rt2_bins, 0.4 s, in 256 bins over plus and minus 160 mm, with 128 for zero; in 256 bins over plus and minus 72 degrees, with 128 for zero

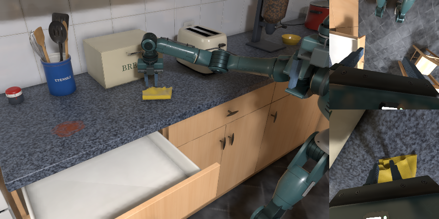R 365 -730 942, -10 -14 -99, -82 57 0, 30. L 351 -31 1201, 0 0 -100, 0 100 0, 110. Camera 949 217 1503, -48 -69 -54, -82 57 -1

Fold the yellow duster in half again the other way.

0 128 129 127 128 128 129 184 128 128 128 128 128 128 0
